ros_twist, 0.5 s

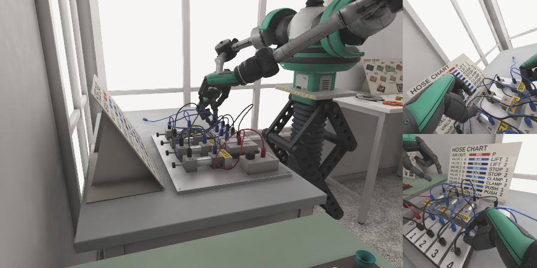R 405 -22 76, -12 61 -78, 98 19 0, 0, tips 15 37 125, 17 59 127, 7 45 62, -10 43 56, -22 42 51. L 482 149 189, 26 -35 -90, -78 47 -41, 14, tips 15 -26 124, 15 -68 125, 7 -43 74, -10 -40 66, -22 -39 60. Base. Camera 752 954 365, -28 -91 -31, -96 29 0

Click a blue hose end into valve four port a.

right_twist: {linear: {x: -0.001, y: -0.003, z: -0.021}, angular: {x: 0.00, y: 0.00, z: 0.00}}
right_gripper: {position: 0.000}
right_thumb: {thumb_x: 0.000, thumb_y: 0.002, thumb_z: 0.000}
right_index: {index_x: 0.000, index_y: -0.002, index_z: 0.000}
right_middle: {middle_x: 0.000, middle_y: 0.000, middle_z: 0.000}
right_ring: {ring_x: 0.000, ring_y: 0.000, ring_z: 0.000}
right_little: {little_x: 0.000, little_y: 0.000, little_z: 0.000}
left_twist: {linear: {x: 0.000, y: 0.000, z: 0.000}, angular: {x: 0.00, y: 0.00, z: 0.00}}
left_gripper: {position: 0.014}
left_thumb: {thumb_x: 0.000, thumb_y: 0.000, thumb_z: 0.000}
left_index: {index_x: 0.000, index_y: 0.000, index_z: 0.000}
left_middle: {middle_x: 0.000, middle_y: 0.000, middle_z: 0.000}
left_ring: {ring_x: 0.000, ring_y: 0.000, ring_z: 0.000}
left_little: {little_x: 0.000, little_y: 0.000, little_z: 0.000}
cmd_vel: {linear: {x: 0.000, y: 0.000}, angular: {z: 0.000}}
